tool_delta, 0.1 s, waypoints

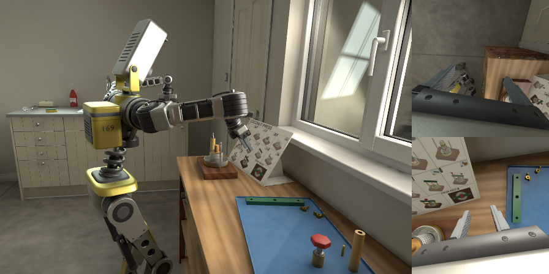R 206 336 1176, 54 84 12, 28 -5 -96, 46. L -233 265 1659, 0 100 0, 100 0 1, 110. Base. Camera 546, 1 24 97, 100 -3 0

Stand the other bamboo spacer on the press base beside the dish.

R505625524482501519500 L500500500501500501500 B500500499
